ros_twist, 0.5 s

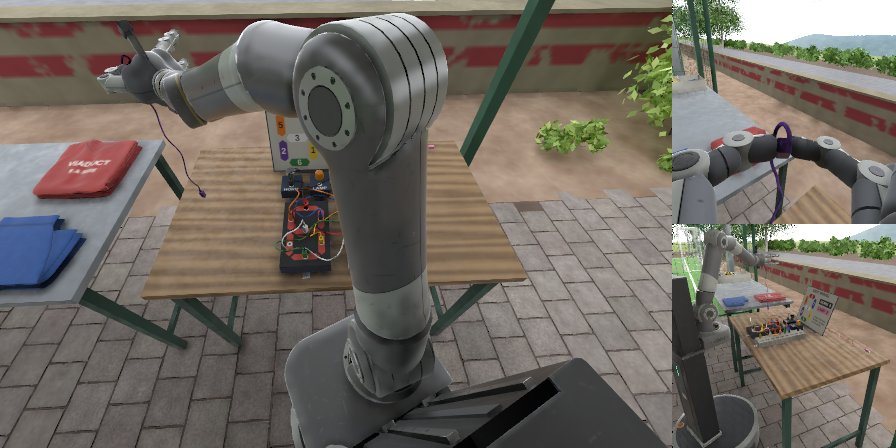R 788 266 1301, 91 42 -6, 42 -91 3, 7, tips 0 -17 157, 30 125 157, 0 14 160, -30 119 162. Base. Head -26 53. Camera 7 124 1558, 54 -26 -80, -44 -90 0

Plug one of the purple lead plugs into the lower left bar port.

twist: {linear: {x: 0.000, y: 0.000, z: 0.000}, angular: {x: 0.00, y: 0.00, z: 0.00}}
gripper: {position: 0.000}
thumb: {thumb_x: 0.000, thumb_y: 0.000, thumb_z: 0.000}
index: {index_x: 0.000, index_y: 0.000, index_z: 0.000}
middle: {middle_x: 0.000, middle_y: 0.000, middle_z: 0.000}
ring: {ring_x: 0.000, ring_y: 0.000, ring_z: 0.000}
cmd_vel: {linear: {x: 0.000, y: 0.000}, angular: {z: 0.000}}
head: {pan: 0.00, tilt: 0.00}
